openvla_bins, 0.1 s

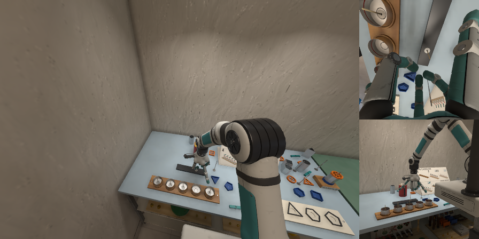R 139 330 835, 2 81 59, 81 -36 46, 16, tips 0 -16 132, 112 -36 130, 10 13 133, -9 13 133, -113 -36 129. Base. Camera 1709, 0 -81 -59

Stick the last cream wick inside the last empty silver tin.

126 129 136 128 127 129 26 128 128 128 128 128 128 128 128 128 128 128 128 128 128 128 128 128 128
